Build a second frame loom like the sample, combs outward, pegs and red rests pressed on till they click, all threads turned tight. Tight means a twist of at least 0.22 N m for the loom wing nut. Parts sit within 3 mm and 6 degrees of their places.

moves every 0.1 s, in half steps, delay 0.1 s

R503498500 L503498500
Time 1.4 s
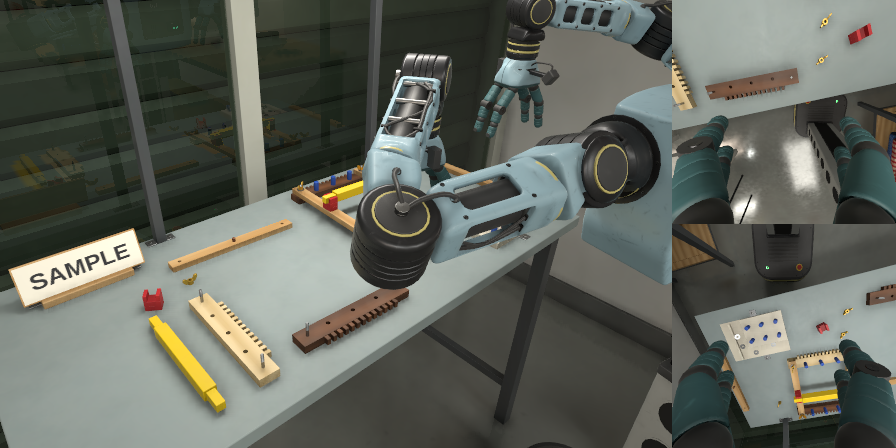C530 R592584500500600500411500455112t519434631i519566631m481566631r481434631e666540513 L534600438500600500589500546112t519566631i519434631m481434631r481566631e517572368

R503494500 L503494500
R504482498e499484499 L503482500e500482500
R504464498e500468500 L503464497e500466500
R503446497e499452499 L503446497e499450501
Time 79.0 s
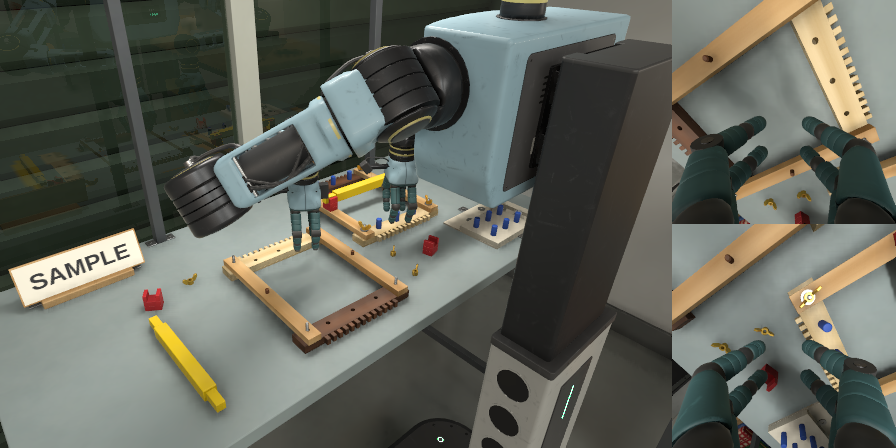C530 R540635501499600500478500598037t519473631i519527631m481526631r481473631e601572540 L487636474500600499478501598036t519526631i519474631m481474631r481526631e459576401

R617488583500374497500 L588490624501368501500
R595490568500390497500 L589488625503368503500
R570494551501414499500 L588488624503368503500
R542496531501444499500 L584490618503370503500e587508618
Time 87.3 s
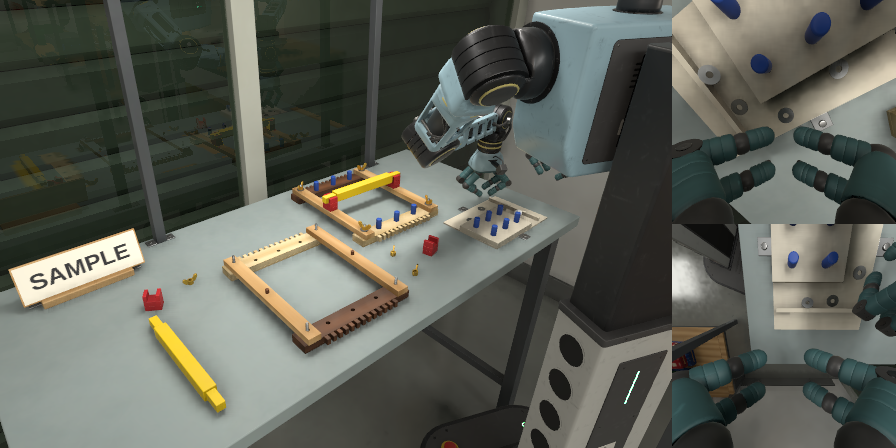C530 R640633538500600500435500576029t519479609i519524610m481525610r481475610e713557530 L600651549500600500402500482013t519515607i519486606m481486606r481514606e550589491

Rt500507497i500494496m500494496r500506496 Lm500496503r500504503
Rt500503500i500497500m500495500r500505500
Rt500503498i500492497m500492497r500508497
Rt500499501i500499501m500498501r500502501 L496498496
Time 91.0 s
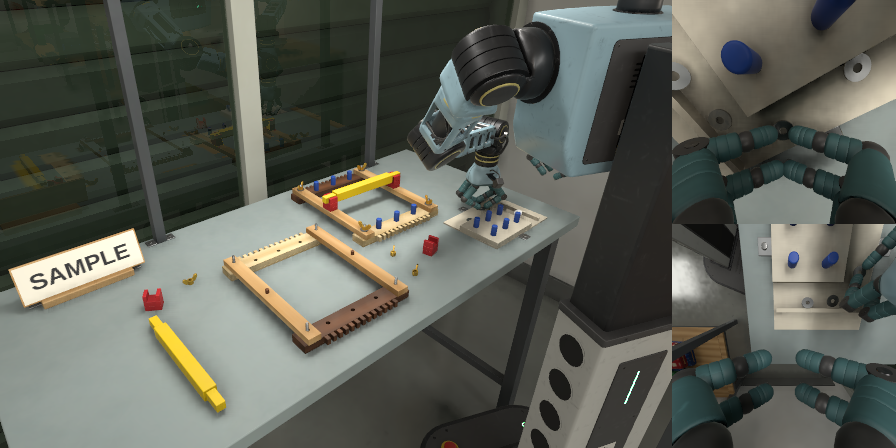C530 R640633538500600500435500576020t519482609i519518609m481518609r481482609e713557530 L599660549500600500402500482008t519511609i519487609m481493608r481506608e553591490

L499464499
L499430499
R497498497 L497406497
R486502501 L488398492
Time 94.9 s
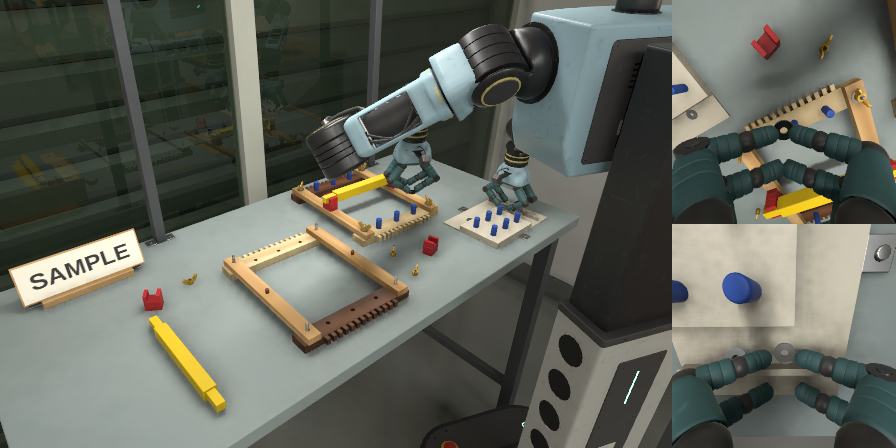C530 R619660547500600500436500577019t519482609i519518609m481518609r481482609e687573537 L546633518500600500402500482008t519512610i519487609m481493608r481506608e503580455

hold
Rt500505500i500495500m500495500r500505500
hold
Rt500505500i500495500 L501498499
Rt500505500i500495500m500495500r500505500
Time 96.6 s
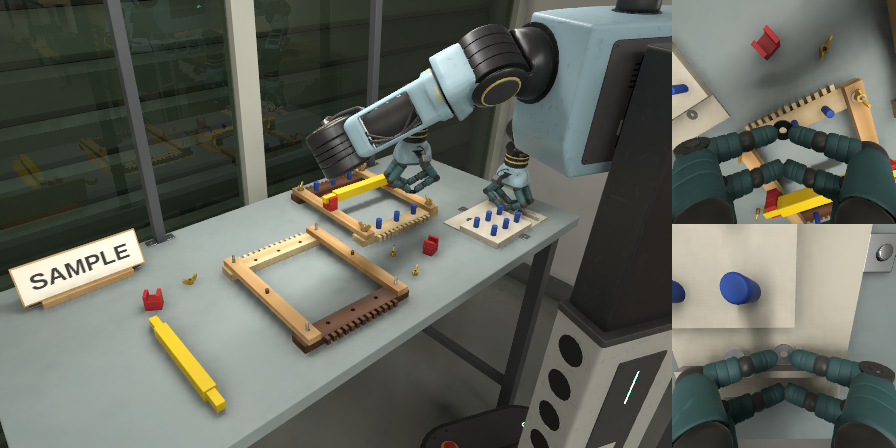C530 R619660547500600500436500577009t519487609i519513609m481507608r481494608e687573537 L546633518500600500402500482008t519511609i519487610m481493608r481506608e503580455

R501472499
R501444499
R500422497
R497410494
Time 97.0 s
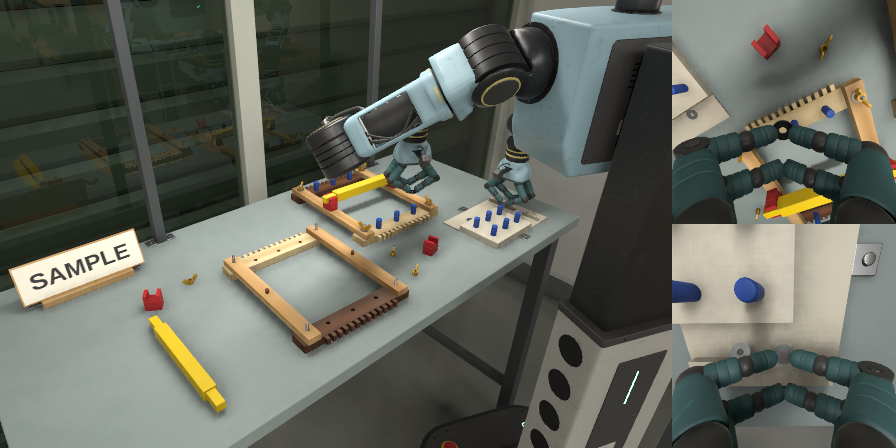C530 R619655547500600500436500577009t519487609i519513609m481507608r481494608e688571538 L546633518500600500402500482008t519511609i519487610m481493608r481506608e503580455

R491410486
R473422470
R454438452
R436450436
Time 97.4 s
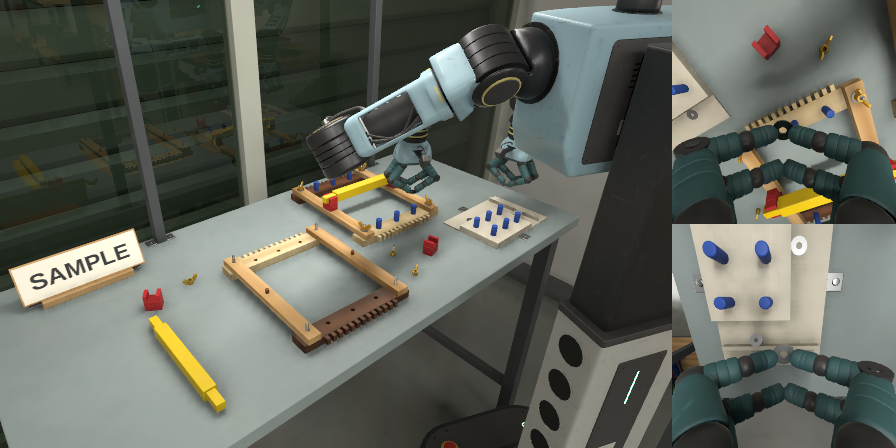C530 R615639543499600500436500577009t519487609i519513609m481507608r481494608e689565540 L546633518500600500402500482008t519511609i519487610m481493608r481506608e503580455

R429458430
R441468437
R460478455
R480488474500500500500
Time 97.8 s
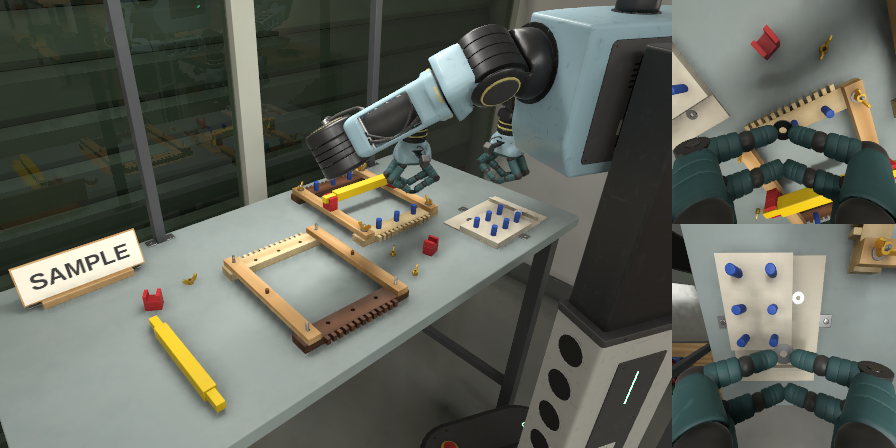C530 R605634534500600500436500577009t519487609i519513609m481507608r481494608e681565542 L546633518500600500402500482008t519511609i519487610m481493608r481506608e503580455

hold
hold
R501500499
hold
hold
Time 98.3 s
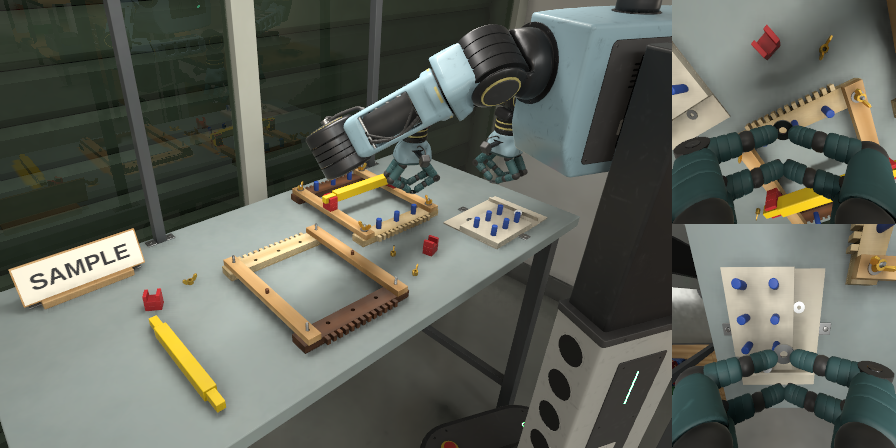C530 R603633532500600500436500577009t519487609i519513609m481507608r481494608e678566542 L546633518500600500402500482008t519511609i519487610m481493608r481506608e503580455

B499502502
B494509508
B488520518
L497500492501500499500 B481531527
L491500489 B475540535
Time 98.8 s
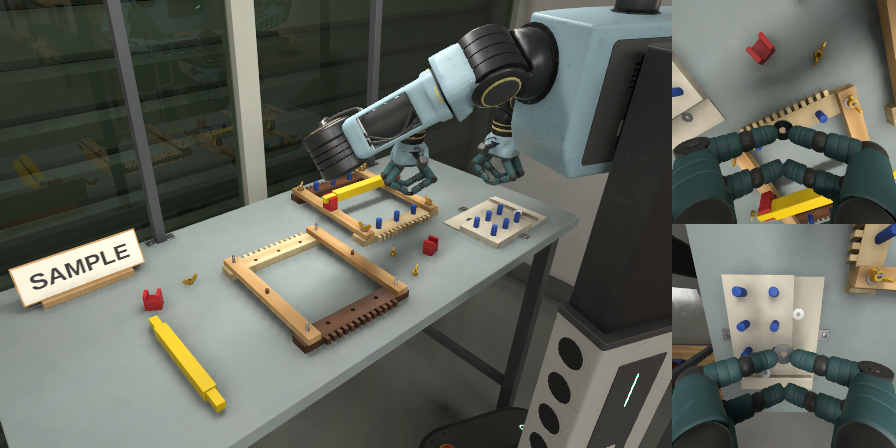C530 R597633527499600500433500574009t519487609i519513609m481507608r481494608e668566538 L541632512499600499402499479008t519511609i519487610m481493608r481506608e497580443

B469547542
Lt500498498i500505496 B466552547
B463555550
B463556551
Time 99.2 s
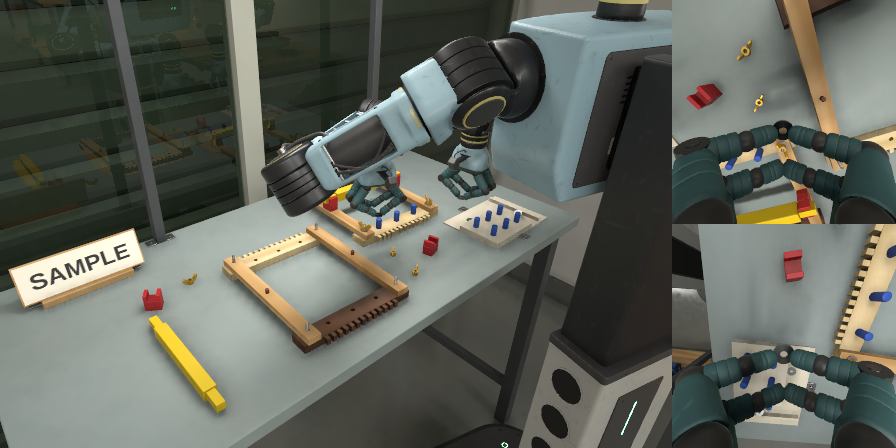C530 R575633507500600500426500567009t519487609i519513609m481507608r481494608e647566528 L520633486500600500405500469008t519511609i519487610m481493608r481506608e486580417

B463555551
B465552548
B468548544
B473541538
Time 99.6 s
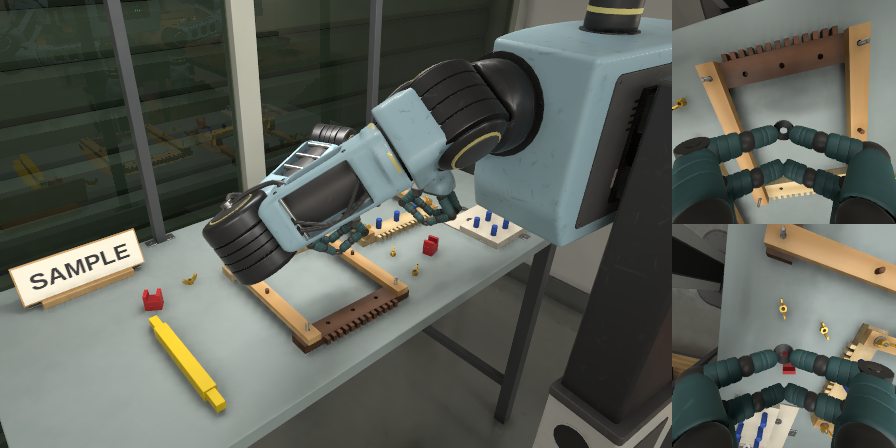C530 R547633474500600500416500554009t519487609i519513609m481507608r481494608e612566504 L496633444500600500411501454008t519512609i519487609m481493608r481506608e473580367

B479533530
B486523521
B493513511
hold
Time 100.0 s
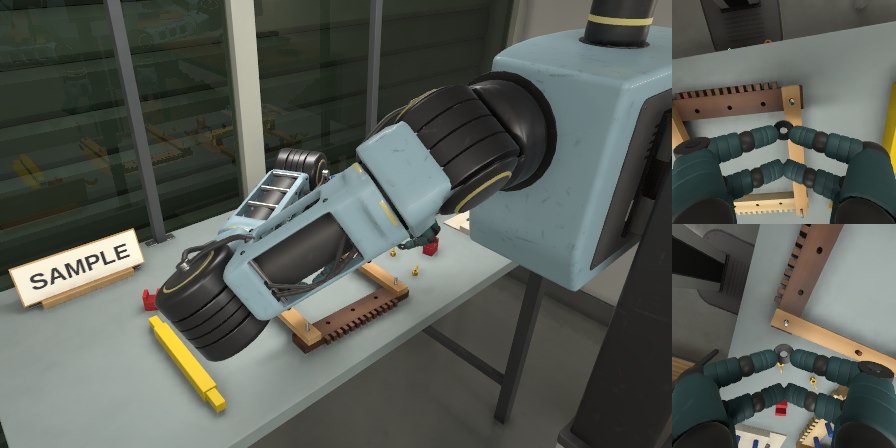C530 R536633457500600500412500547009t519487609i519513609m481507608r481494608e602566495 L487633423500600501415501447008t519512609i519487609m481493608r481506608e471580350

hold
hold
hold
hold
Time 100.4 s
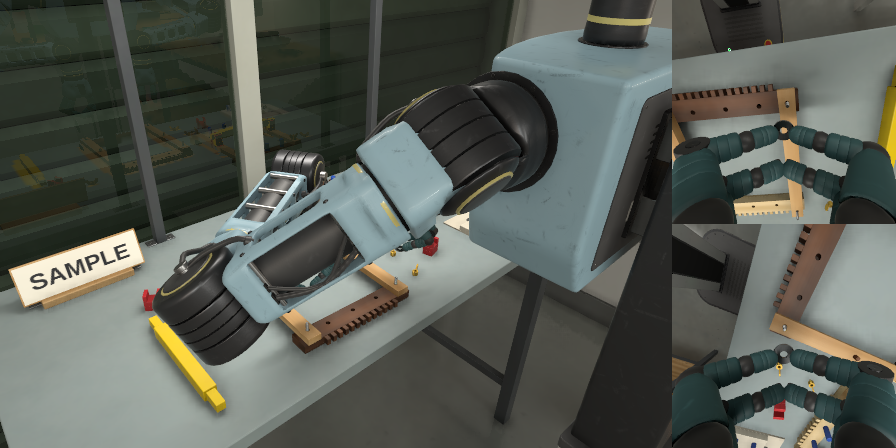C530 R535633457500600500412500547009t519487609i519513609m481507608r481494608e601566494 L487633423500600500415500447008t519512609i519487609m481493608r481506608e471580348

hold
hold
hold
hold
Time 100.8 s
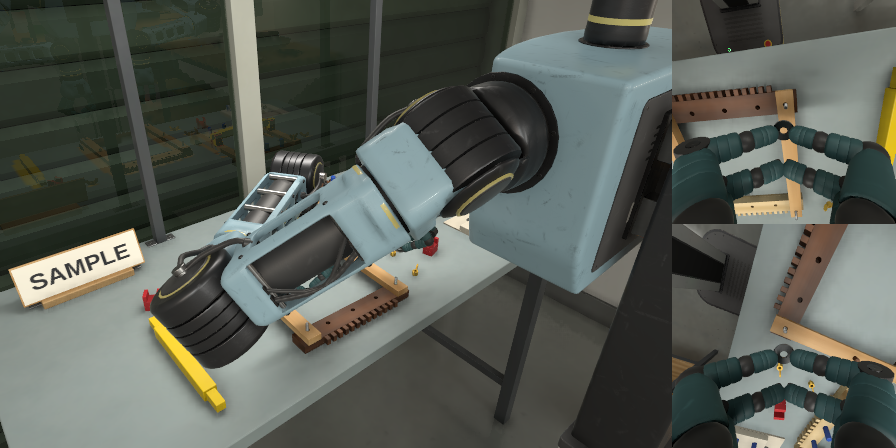C530 R535633456500600500412500547009t519487609i519513609m481507608r481494608e600566494 L487633422500600500415500447008t519512609i519487609m481493608r481506608e471580348

hold
hold
R500516497 L500516497
R499534499 L498534496
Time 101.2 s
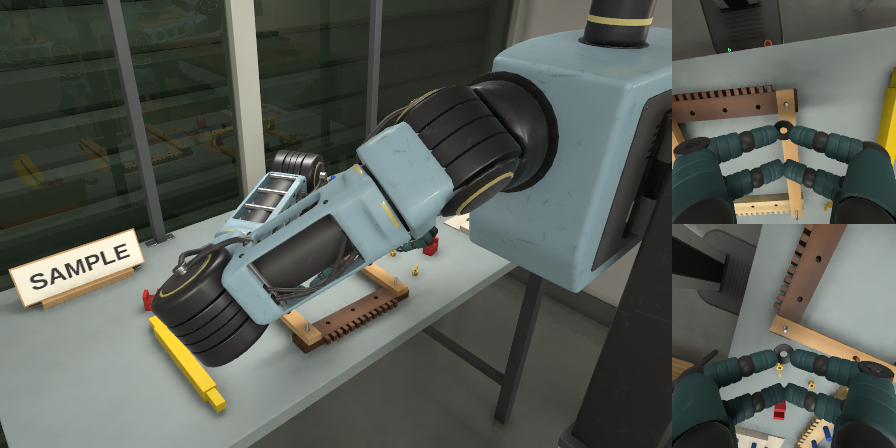C530 R535633457500600500412500547009t519487609i519513609m481507608r481494608e600566494 L487633423500600500415500447008t519512609i519487609m481493608r481506608e471580348

R497560497 L498560496
R499574499 L498576496
R500568497 L501570496
R501550499 L501550496
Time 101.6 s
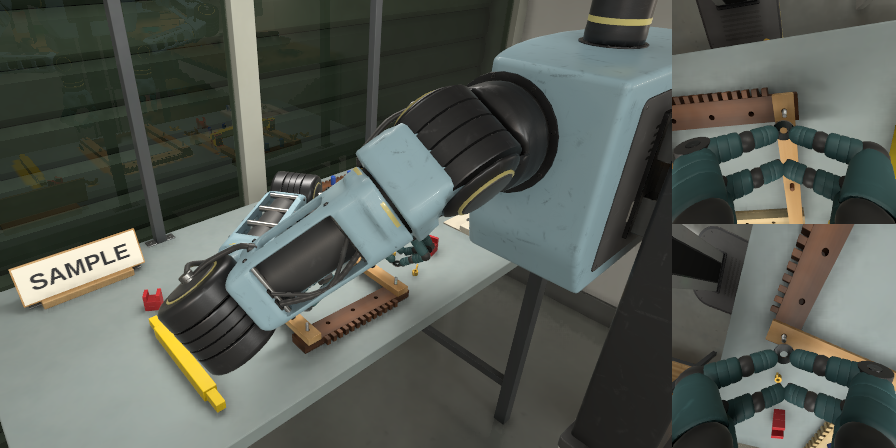C530 R534645456501600500412500547009t519487609i519513609m481507608r481494608e599570492 L486645422501600500415500447008t519512609i519487609m481493608r481506608e473583347

R501526499 L501524499
hold
L501502499
hold
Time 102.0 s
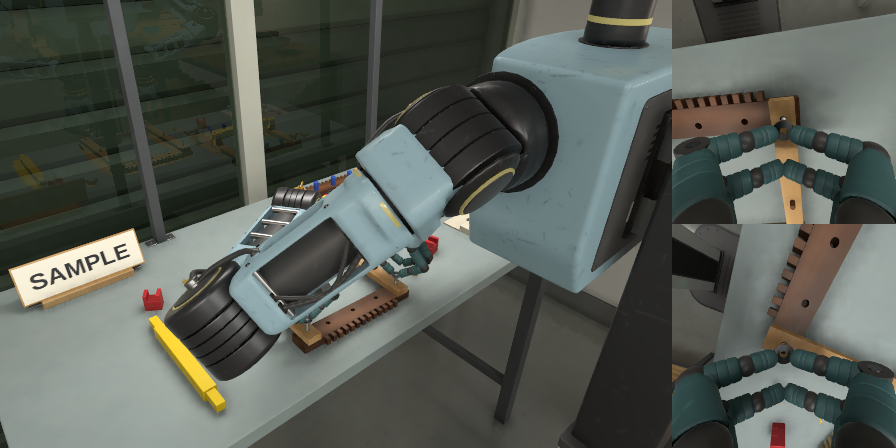C530 R534648456500600500412500547009t519487609i519513609m481507608r481494608e599572491 L486648422500600500415500447008t519512609i519487609m481493608r481506608e473584347

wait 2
R503500500 L503500500
R504502501 L503502500
R504506501 L503506500
R504508501 L503508500
R503512500 L503512500
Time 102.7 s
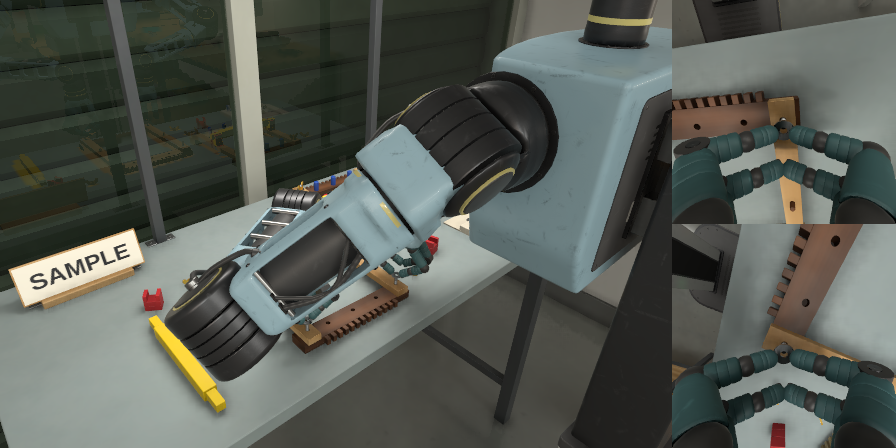C530 R534648456500600500412500547009t519487609i519513609m481507608r481494608e599572491 L486648422500600500415500447008t519512609i519487609m481493608r481506608e473584347

R501514499 L503514500
R501516499 L501516499
R501518499 L501516499
R503516500 L501514499
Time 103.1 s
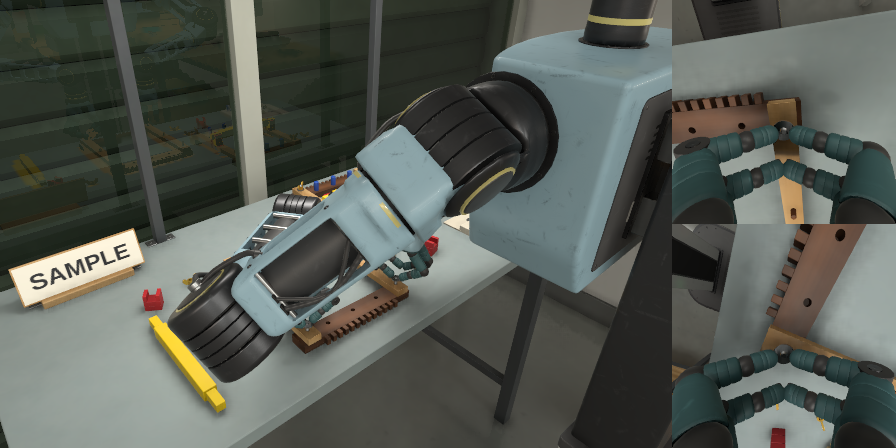C530 R534651457500600500412500547009t519487609i519513609m481507608r481494608e599573490 L486651422500600500415500447008t519512609i519487609m481493608r481506608e474585347

R503512500 L501510499
L503506500
hold
hold
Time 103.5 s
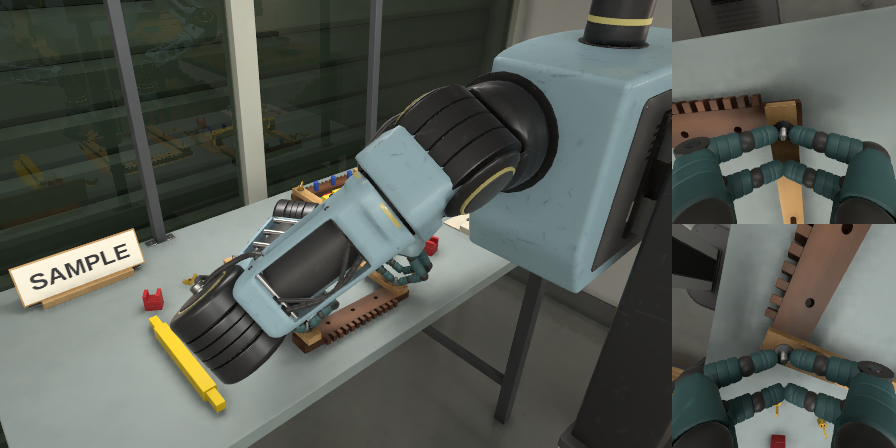C530 R534653457500600500412500547009t519487609i519513609m481507608r481494608e599574490 L486653422500600500415500447008t519512609i519487609m481493608r481506608e475585347

hold
Rt500502499i500496497 Lt500498499i500504498
Rt500501500i500499499m500499500r500501500 Lt500499500i500501500m500501500r500499500
Rt500499500i500501500m500501500r500499500 Lt500501500i500499500m500499500r500501500
Rt500497500i500504500m500503500r500497500 Lt500504500i500496500m500497500r500503500
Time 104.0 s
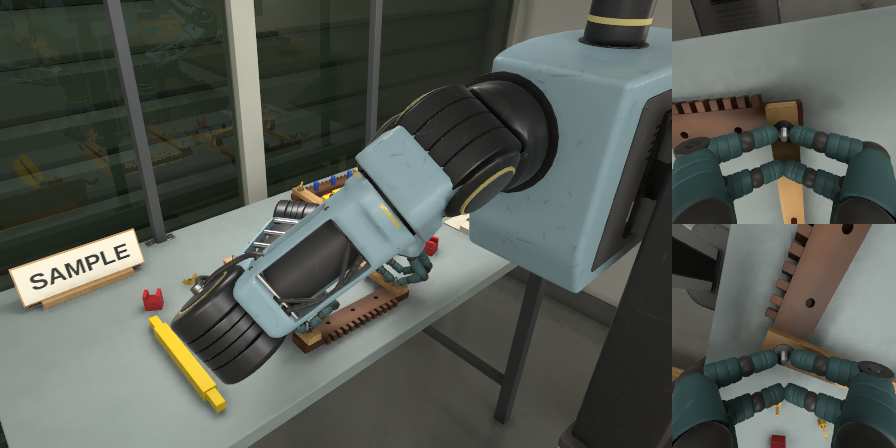C530 R534653457500600500412500547009t519487609i519513609m481507608r481494608e599574490 L486653422500600500415500447008t519512609i519487609m481493608r481506608e475585347

Rt500495500i500505500m500505500r500495500 Lt500506500i500494500m500495500r500505500
Rt500497500i500503500m500508500r500492500 Lt500504500i500497500m500492500r500509500
Rr500493501 Lm500493501
Rr500495501
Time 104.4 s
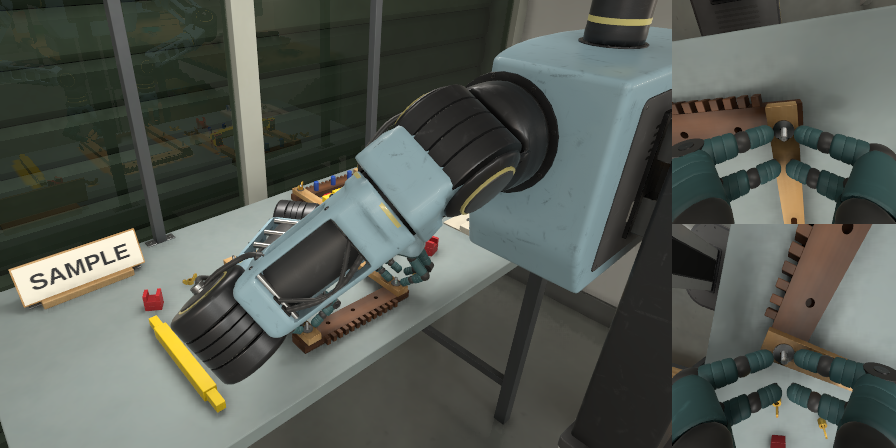C530 R534653457500600500412500547017t519483609i519517609m481511609r481489608e599574490 L486653422500600500415500447018t519517609i519483609m481488608r481511609e475585347

R501498499m500503500 L501496499
R501486499r500498500 L501482499
R501470499t500499500i500501500m500502501r500497500 L501462499t500501500i500499500m500498500r500502500
R503444503 L503436500499506501500
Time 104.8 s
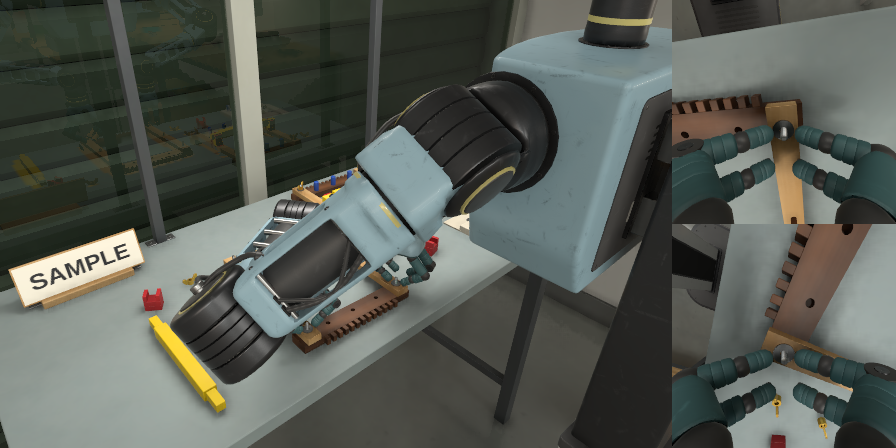C530 R534653457500600500412500547017t519483609i519517609m481516609r481484609e599574490 L486653422500600500415500447018t519517609i519483609m481484609r481516609e474585347

R507428507m500501500 L504420501499516501500
R522428517m500501500 L507430504500542500500
R543440534 L510454507500572500500
R568458556 L515478511500602500500
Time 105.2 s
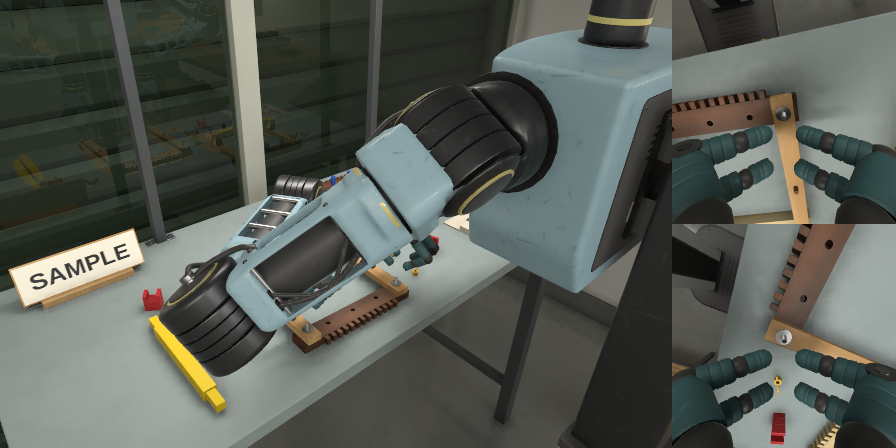C530 R535642458500600500412500547019t519482609i519518609m481518609r481482609e601569493 L486641422500600500411500455019t519518609i519482609m481482609r481518609e472582347

R590470577 L521490516500620500500
R606478592 L524492522500630500500
R612480597 L529494524499632501500
R607482593 L534494528499634501500
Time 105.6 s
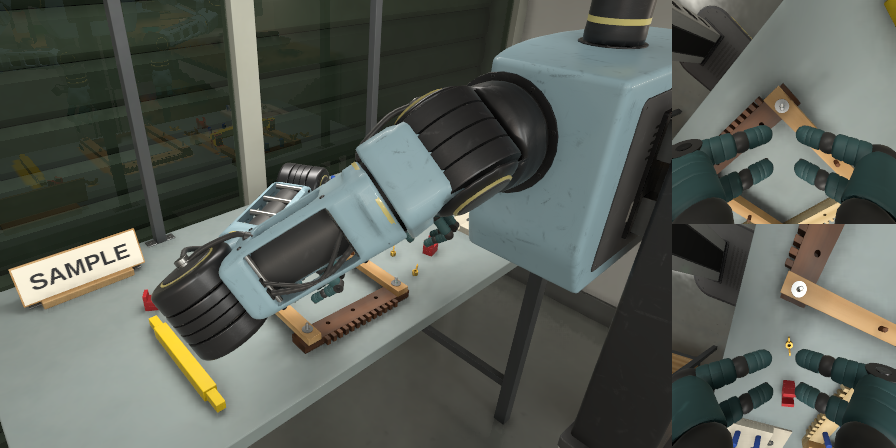C530 R548636469499600500412499547019t519482609i519518609m481518609r481482609e617563498 L489638425500600500402500518019t519518609i519482609m481482609r481518609e470579351

R597484583 L538494532500634500500
R575488563 L540492536500634500500
R550492543501498499500 L543492539500634500500
R526494521 L544492541500636500500
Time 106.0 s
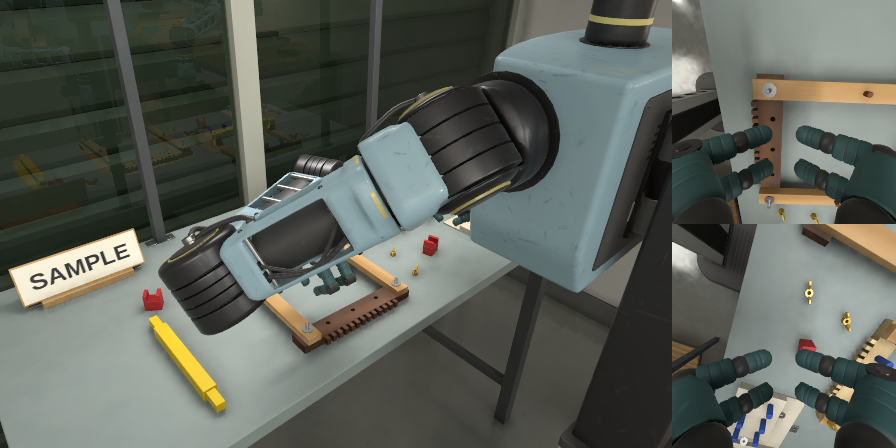C530 R565633484499600500412499547019t519482609i519518609m481518609r481482609e637556497 L495637430499600500444500583019t519518609i519482609m481482609r481518609e469579359

L544492541500636500500
L544492541501634499500
L544492541501634499500
L544492541499634499500
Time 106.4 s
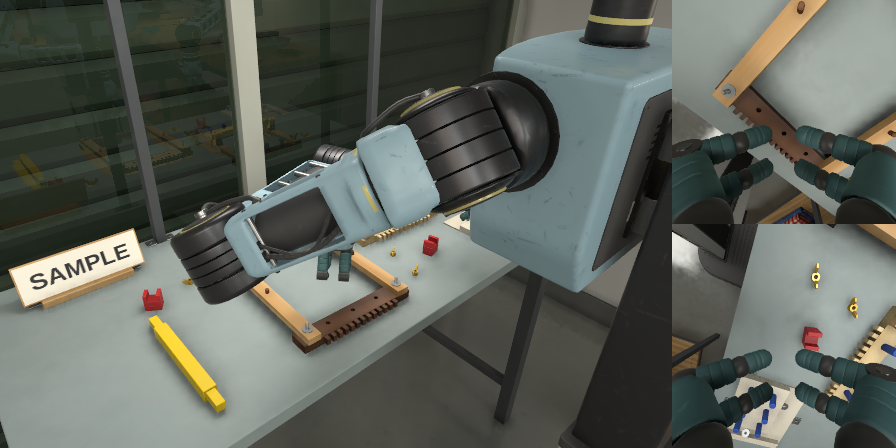C530 R568633487500600500411500546019t519482609i519518609m481518609r481482609e641555496 L502636438499600500520501598019t519518609i519482609m481482609r481518609e470577369

L544490541500634500500
R501500499 L544490541500634500500
L544490541501634499500
L544492541501634499500
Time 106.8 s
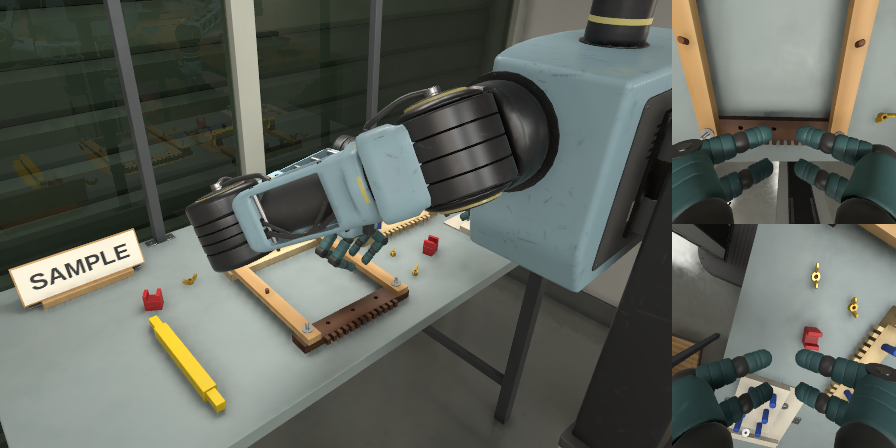C530 R568633487500600500411500546019t519482609i519518609m481518609r481482609e641555496 L510635445499600499584501555019t519518609i519482609m481482609r481518609e471574380

L543492539501636499500
L540492534500636500500
L537492531500634500500
L531494526499634499500
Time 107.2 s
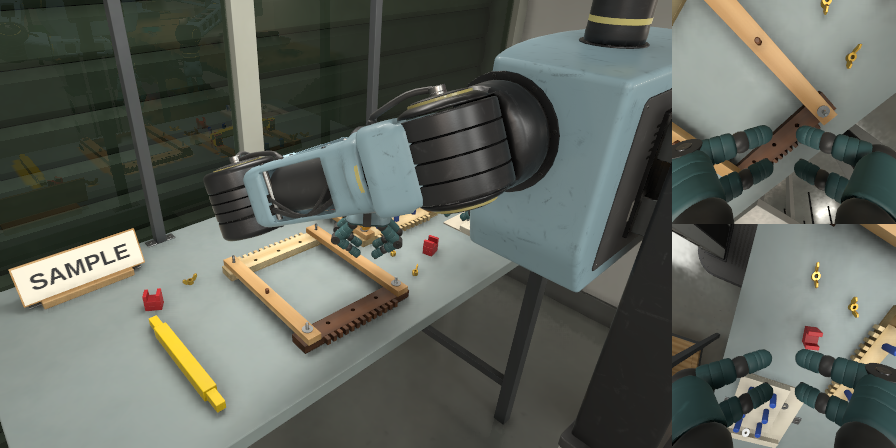C530 R568633487500600500411500546019t519482609i519518609m481518609r481482609e641555496 L517634452499600500598501478019t519518609i519482609m481482609r481518609e474570390

L525494523500634497500
L521496519500632497500
L516496515501624499500
L512496508500600500500
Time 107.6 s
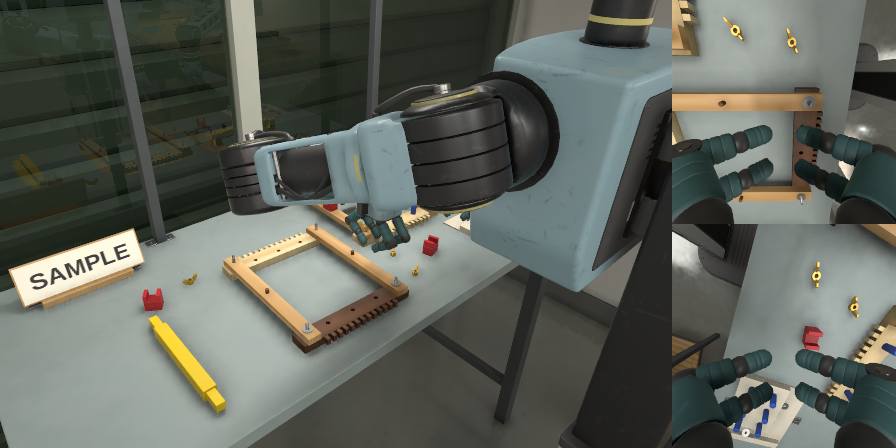C530 R568633487500600500411500546019t519482609i519518609m481518609r481482609e641555496 L522633457500600499553500415019t519518609i519482609m481482609r481518609e477566397

L507496504500572500500
L503498500500542500500
hold
hold
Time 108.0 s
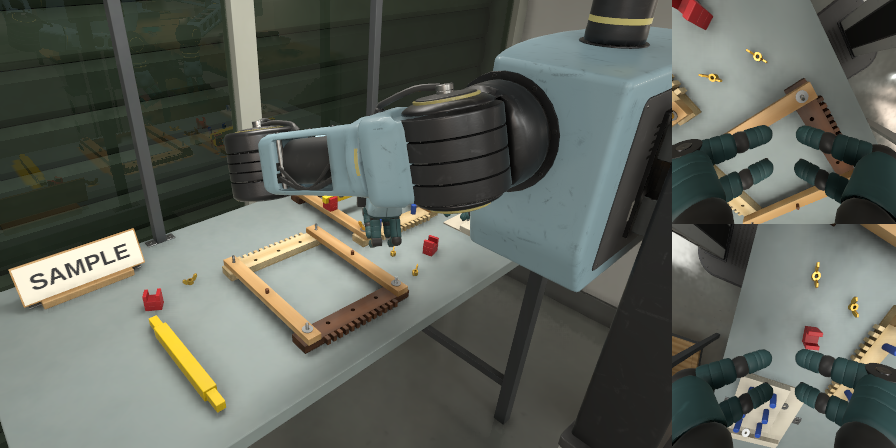C530 R568633487500600500411500546019t519482609i519518609m481518609r481482609e641555496 L523633458499600499507500400019t519518609i519482609m481482609r481518609e478563399

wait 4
R498498496
hold
hold
hold
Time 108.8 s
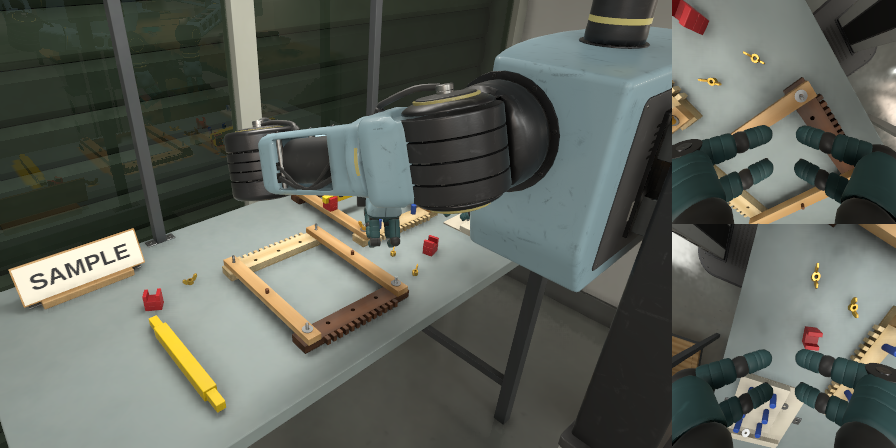C530 R568633487500600500411500546019t519482609i519518609m481518609r481482609e641555496 L523633458499600499504500400019t519518609i519482609m481482609r481518609e478563399

hold
B504494494
B510484483
L500500500 B518472471
B524462460
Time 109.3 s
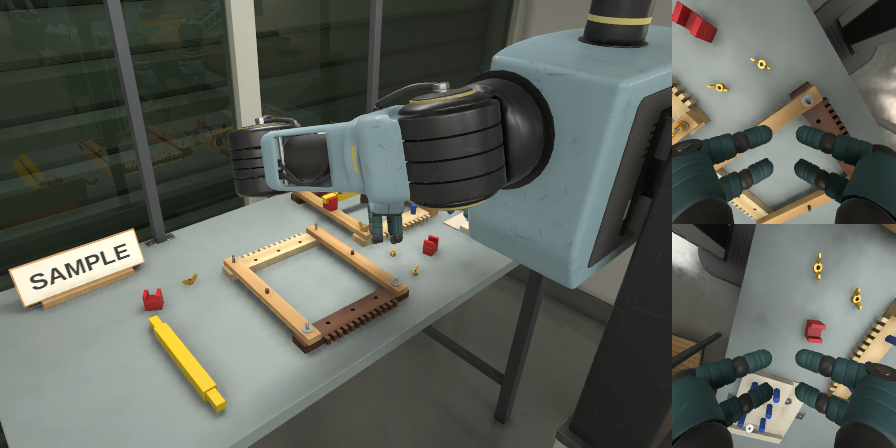C530 R572632490500600501413500549019t519482609i519518609m481518609r481482609e644555498 L526633463500600500501500400019t519518609i519482609m481482609r481518609e479563404

B528454451
B531448445
B533445442
R503496494500500500500 B534444442
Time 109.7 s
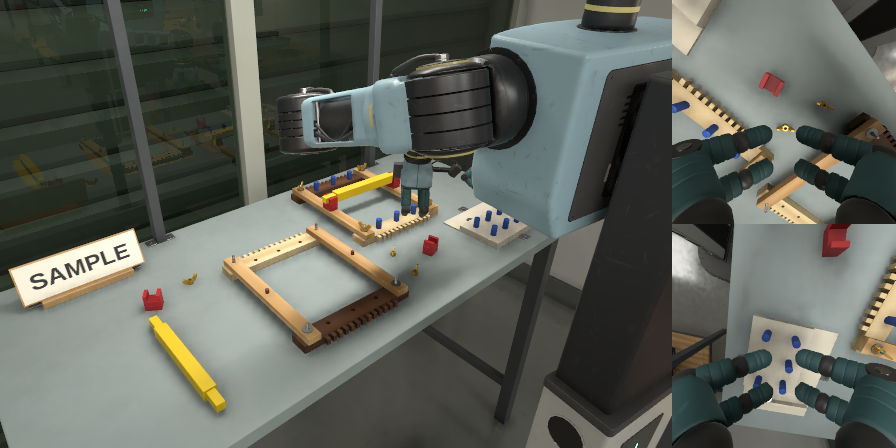C530 R596633514500600500421500561019t519482609i519518609m481518609r481482609e666555508 L547633494500600500487499401019t519518609i519482609m481482609r481518609e490563438

R501498496 L501498496 B532446444
B529451449
B525459456
B520468466
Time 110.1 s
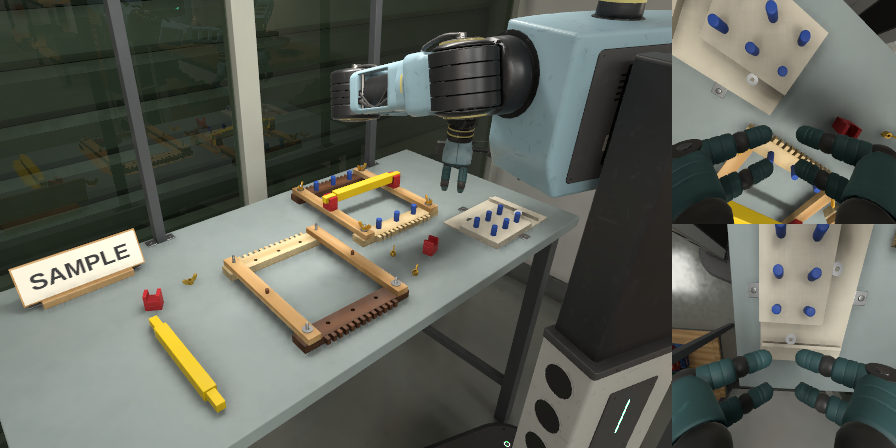C530 R627633535500600500431500573019t519482609i519518609m481518609r481482609e695555518 L575633522499600499472499404019t519518609i519482609m481482609r481518609e510563476

B513479478
B506491490
hold
hold
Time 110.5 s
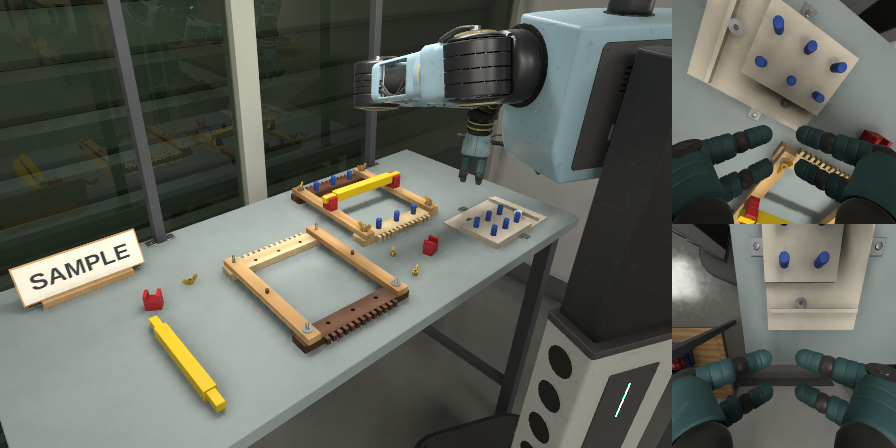C530 R638633540500600500435500576019t519482609i519518609m481518609r481482609e708555521 L586633530499600500466499406019t519518609i519482609m481482609r481518609e520563492

hold
hold
hold
hold
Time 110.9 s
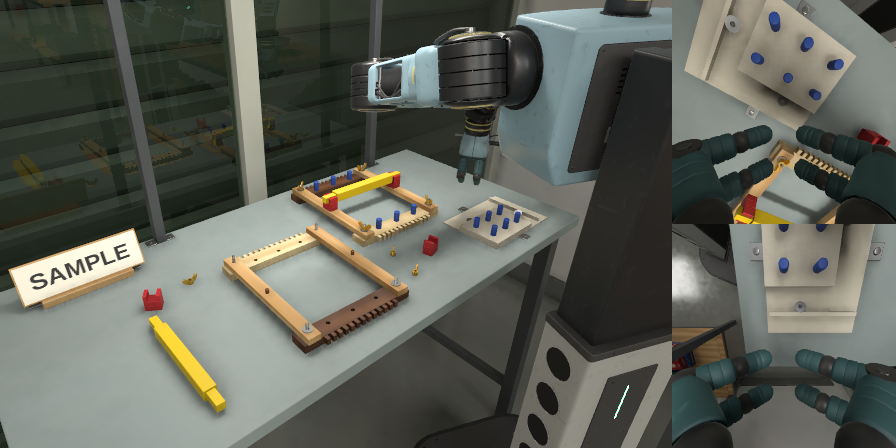C530 R637633539500600500435500576019t519482609i519518609m481518609r481482609e708555520 L585633530499600500466500406019t519518609i519482609m481482609r481518609e520563492

hold
hold
hold
hold
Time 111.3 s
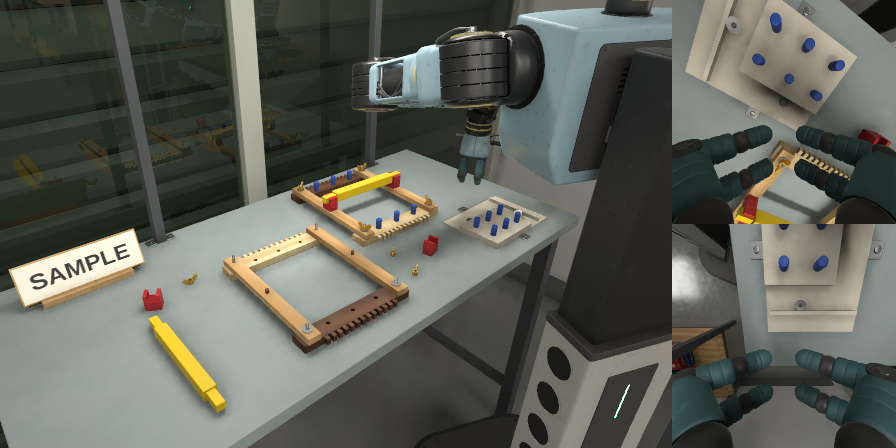C530 R637633540500600500435500576019t519482609i519518609m481518609r481482609e708555520 L585633530499600500466500406019t519518609i519482609m481482609r481518609e521563492

hold
L500508500500510500500
L500520500500522500500
L500542503501536499500
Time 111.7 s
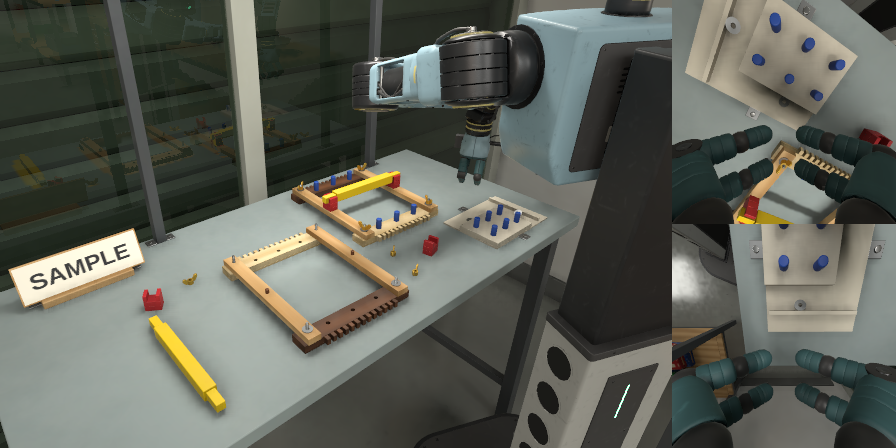C530 R637633540500600500435500576019t519482609i519518609m481518609r481482609e708555520 L585634530499600500464499407019t519518609i519482609m481482609r481518609e521563492

L502562504501542499500
L502572504501534499500
L499572501500522500500
L499558499
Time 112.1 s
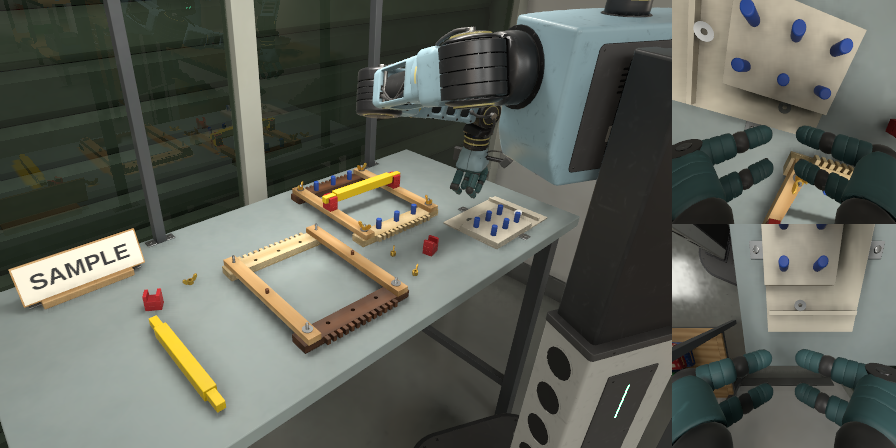C530 R637633540500600500435500576019t519482609i519518609m481518609r481482609e708555520 L586644531500600500445500417019t519518609i519482609m481482609r481518609e523566492

L499542499
L500522497501500499500
hold
hold
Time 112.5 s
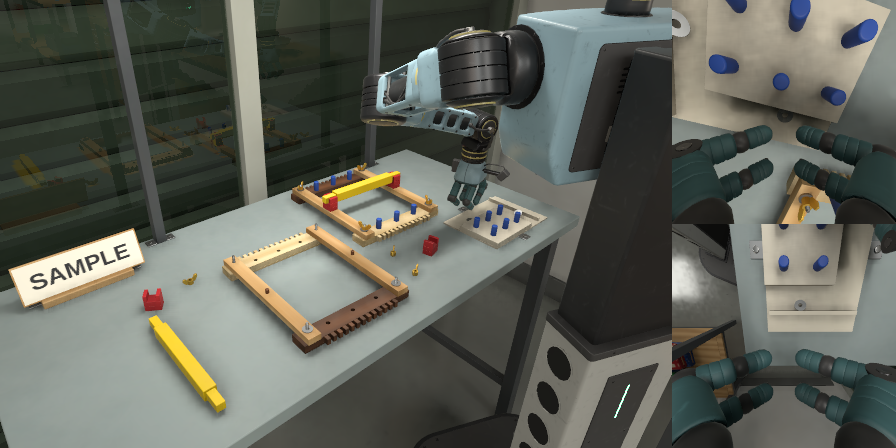C530 R637633540500600500435500576019t519482609i519518609m481518609r481482609e708555520 L586651531500600500443500418019t519518609i519482609m481482609r481518609e526570492

hold
L497506497
L497514497
L497524497
L498530496
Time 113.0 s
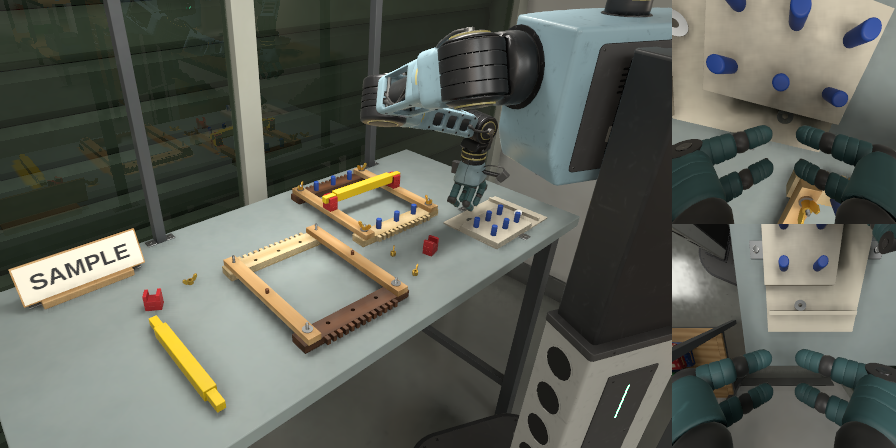C530 R637633540500600500435500576019t519482609i519518609m481518609r481482609e708555520 L585652531500600500443500418019t519518609i519482609m481482609r481518609e526571491

L497532497
L499532499
L499528499
L500524497
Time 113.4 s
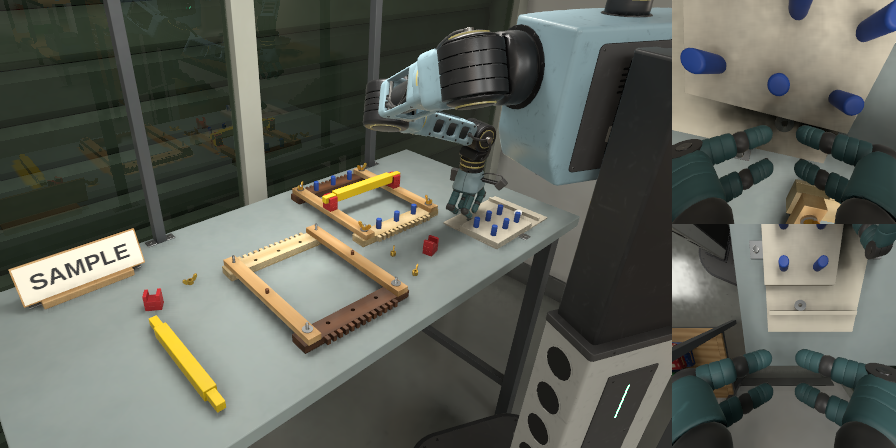C530 R637633540500600500435500576019t519482609i519518609m481518609r481482609e708555520 L585657531500600500443500418019t519518609i519482609m481482609r481518609e527573491

L498516496
hold
Lt500502502
L503502494t500497502i500505500m500505500r500495501
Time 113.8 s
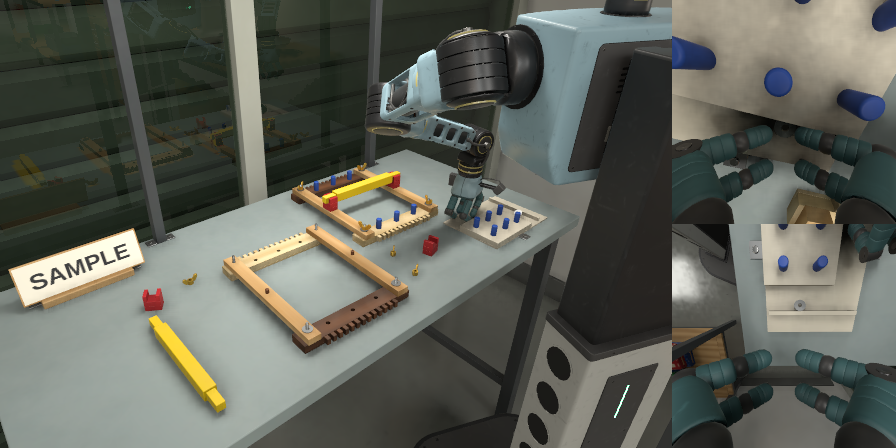C530 R637633540500600500435500576019t519482609i519518609m481518609r481482609e708555520 L585660532500600499443500418018t519516608i519482609m481482609r481518609e528574491

hold
L503502494t500496501i500505500m500505500r500495500
Lt500495500i500505500m500505500r500495500
Lt500495500i500505500m500505500r500495500
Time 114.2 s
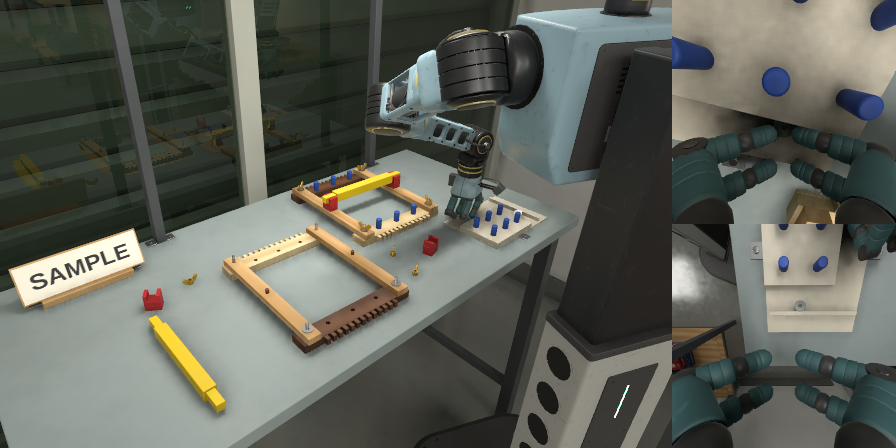C530 R637633540500600500435500576019t519482609i519518609m481518609r481482609e708555520 L585660531500600499442500418011t519514609i519487609m481487609r481513609e528574491

Lt500499500i500501500m500505500r500495500
Lt500501500i500500499m500505500r500495500
Lm500505500r500495500
Lt500498500i500502499m500501499r500499499
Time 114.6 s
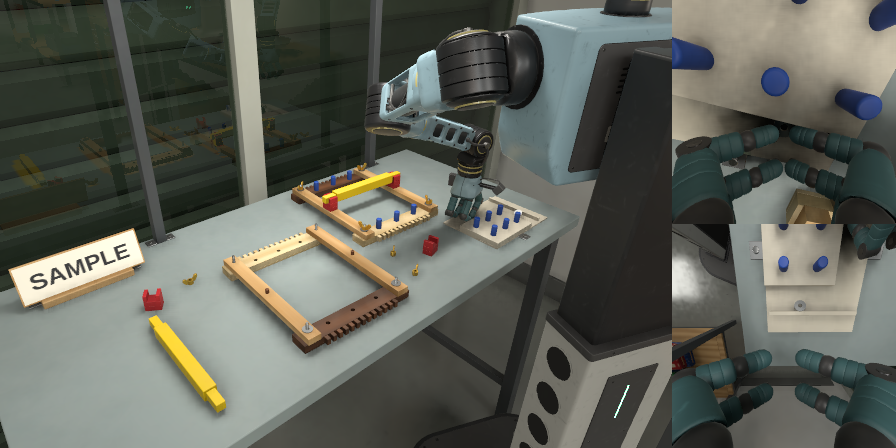C530 R637633540500600500435500576019t519482609i519518609m481518609r481482609e708555520 L585660531500600499442500418008t519512609i519488609m481492609r481508609e528574491

Lt500496498i500505497m500502497r500498497
hold
hold
R489506498 L504488496t500497499
